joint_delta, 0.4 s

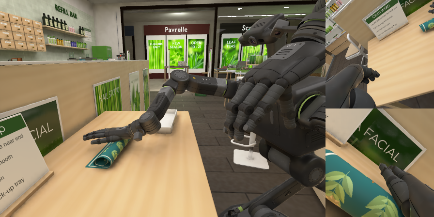R joints 116 13 -124 76 -143 61 -72, 757 -95 -11, 45 -11 -89, 86 -22 46, 30, tips 55 104 75, 27 143 97, 4 153 102, -18 145 97, -40 123 85. L joints 148 76 -87 116 95 -97 41, 429 340 238, 0 0 -100, -100 0 0, 96, tips 15 12 123, 21 -106 124, 4 -106 125, -13 -107 122, -28 -104 102. Torso joints 127. Base. Camera 649 594 350, -18 -95 -26, -98 19 -1

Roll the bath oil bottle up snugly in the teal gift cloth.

R467490527417494462452499t500500499i501500500r500500500l500500500 L500500500500500500500500 B500500500
